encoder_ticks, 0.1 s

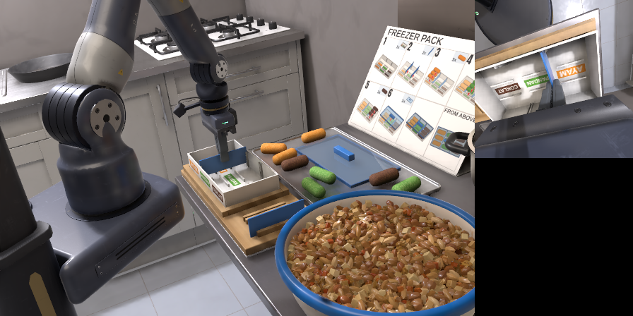R joints 3 42 111 0 28 31, 407 -17 837, 0 0 -100, 55 83 0, 2. Torso joints 526. Base. Camera -454 -709 1347, 72 55 -43, 54 -83 -14
2080,2523,3309,2048,2361,2396,2,526,0,0,2048

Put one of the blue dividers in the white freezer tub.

2080,2543,3308,2047,2343,2397,16,526,0,0,2048
